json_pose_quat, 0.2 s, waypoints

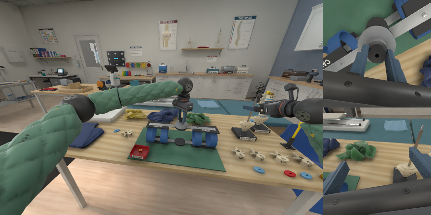R 523 -647 315, 93 -20 -29, -16 -97 17, 110. L 680 -303 195, 0 1 -100, 94 35 0, 31. Base. Camera 149 -31 536, 88 -24 -41, -26 -97 0
{"right": {"position": [0.523, -0.647, 0.315], "rotation": [0.115, 0.804, -0.016, 0.583], "gripper": 0.110}, "left": {"position": [0.680, -0.303, 0.195], "rotation": [0.004, -0.572, -0.820, -0.002], "gripper": 0.031}, "base": [0.000, 0.000, 0.000]}

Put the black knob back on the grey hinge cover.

{"right": {"rotation": [0.114, 0.804, -0.016, 0.583]}, "left": {"position": [0.680, -0.302, 0.195], "rotation": [0.005, -0.572, -0.821, -0.002], "gripper": 0.042}}
